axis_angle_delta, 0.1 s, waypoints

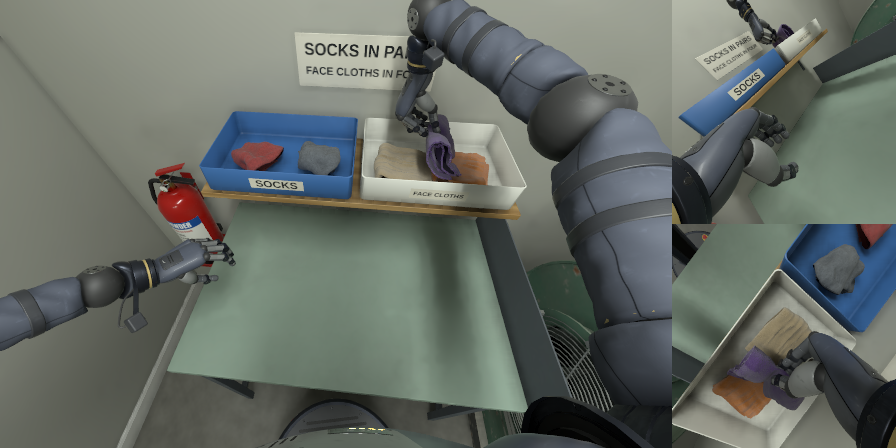R 658 -276 1261, -13 -67 -73, 15 71 -68, 2, tips 19 35 125, 21 54 127, 5 50 125, -13 48 122, -28 49 109. L 470 233 1042, 25 -39 -88, -49 74 -47, 40, tips 15 -19 124, 21 -74 126, 4 -74 125, -12 -75 121, -28 -77 109. Base. Head -6 52. Camera 125 -7 1619, 62 -6 -78, -10 -100 0

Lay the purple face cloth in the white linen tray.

right position: 0.3 1.7 -1.6; rotation: 0.99 -0.14 0.00 2.4; gripper: 0.0; thumb: 0.1 4.1 -2.1; index: -0.2 -2.4 -1.2; middle: 0.0 -1.0 -0.6; ring: 0.0 0.1 0.0; little: 0.0 0.0 0.0
left position: 0.0 0.0 -0.1; gripper: 4.0; thumb: 0.0 0.0 0.0; index: 0.0 0.0 0.0; middle: 0.0 0.0 0.0; ring: 0.0 0.0 0.0; little: 0.0 0.0 0.0
base: 0.0 0.0 0.0
head: -0.1 -0.1
